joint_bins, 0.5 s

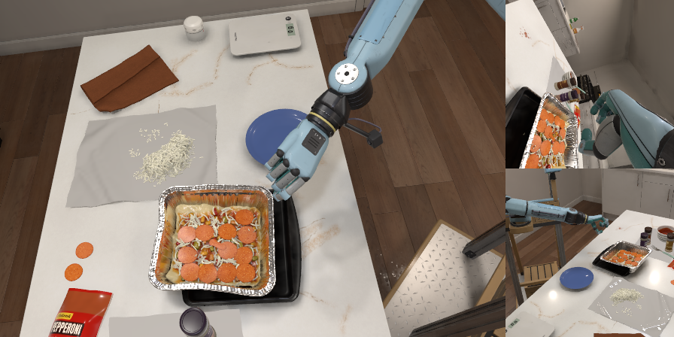R joints 13 61 79 115 29 -8 -130, 609 456 211, 39 55 -74, -43 82 37, 18, tips 17 24 107, 17 70 108, 6 44 74, -10 40 66, -22 39 59. Torso joints 701. Camera 315 779 916, 42 -39 -82, -76 -64 -8

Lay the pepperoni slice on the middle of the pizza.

129 128 128 129 127 128 129 48 128 128 128 128 128 128 128 128 128 128 128 128 128 128 128 128
